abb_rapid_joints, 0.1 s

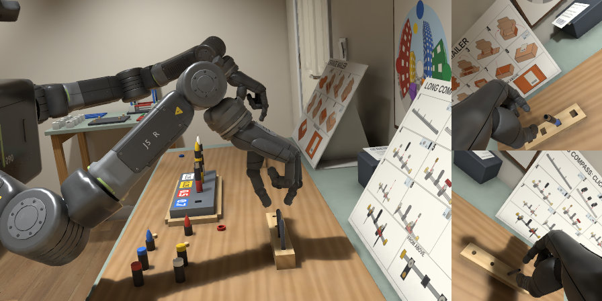R joints 69 32 -29 81 39 -92 19, 642 -286 106, 0 0 -100, 100 0 0, 10, tips 15 30 124, 15 64 125, 6 44 75, -10 40 66, -21 39 60. L joints 96 46 -74 79 67 -74 32, 644 293 140, 0 0 -100, -100 0 0, 13, tips 15 -27 124, 15 -67 125, 7 -43 74, -10 -40 66, -21 -39 59. Torso joints 231. Base. Camera 581 -996 371, -2 97 -24, 100 0 -10
T_ROB_R: MoveAbsJ [68.7,31.8,-29.0,80.8,38.9,-91.6,18.7], vmax, fine, tool0;
T_ROB_R: g_MoveTo 9.5;
T_ROB_R: Set_thumb [15.2,29.6,124.3];
T_ROB_R: Set_index [15.5,64.3,125.5];
T_ROB_R: Set_middle [6.3,44.0,74.7];
T_ROB_R: Set_ring [-9.7,40.2,66.2];
T_ROB_R: Set_little [-21.2,39.2,59.7];
T_ROB_L: MoveAbsJ [95.9,46.1,-73.7,78.7,67.3,-74.3,31.9], vmax, fine, tool0;
T_ROB_L: g_MoveTo 13.3;
T_ROB_L: Set_thumb [15.2,-26.9,124.1];
T_ROB_L: Set_index [15.1,-67.1,125.4];
T_ROB_L: Set_middle [6.6,-43.4,73.7];
T_ROB_L: Set_ring [-9.5,-39.8,66.1];
T_ROB_L: Set_little [-20.9,-39.4,59.2];
Set_torso [230.7];
Set_base [0.0,0.0,0.0];

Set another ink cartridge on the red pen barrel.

T_ROB_R: MoveAbsJ [68.3,31.8,-29.0,80.8,38.8,-91.3,18.7], vmax, fine, tool0;
T_ROB_R: g_MoveTo 9.4;
T_ROB_R: Set_thumb [14.9,30.1,123.9];
T_ROB_R: Set_index [15.3,64.8,125.5];
T_ROB_R: Set_middle [6.3,43.9,74.7];
T_ROB_R: Set_ring [-10.0,40.2,66.8];
T_ROB_R: Set_little [-20.9,39.2,60.3];
T_ROB_L: g_MoveTo 13.2;
T_ROB_L: Set_thumb [15.0,-27.3,124.2];
T_ROB_L: Set_index [14.8,-66.2,125.3];
T_ROB_L: Set_middle [6.6,-43.5,73.6];
T_ROB_L: Set_ring [-9.6,-39.9,65.4];
T_ROB_L: Set_little [-21.2,-39.9,58.9];
Set_base [0.0,0.1,0.0];
